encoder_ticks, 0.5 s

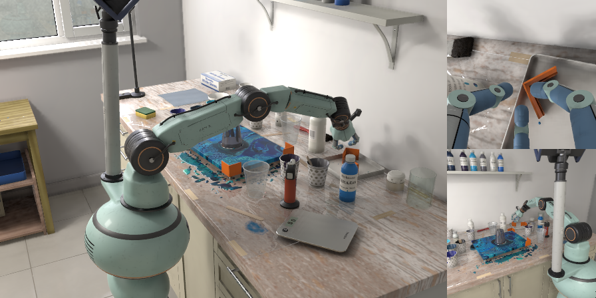R joints 5 63 41 39 46 85, 814 42 997, 51 41 -76, -20 -80 -57, 25, tips 0 -20 147, 18 10 146, -18 10 147. Torso joints 311. Base. Camera -422 -1382 1800, 40 82 -41, 89 -45 -2
2105,2764,2515,2497,2574,3013,25,0,-20,147,18,10,146,-18,10,147,311,0,0,2048

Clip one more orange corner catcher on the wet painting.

2103,2792,2491,2503,2575,2999,25,0,-21,146,17,11,146,-18,11,147,311,0,0,2048
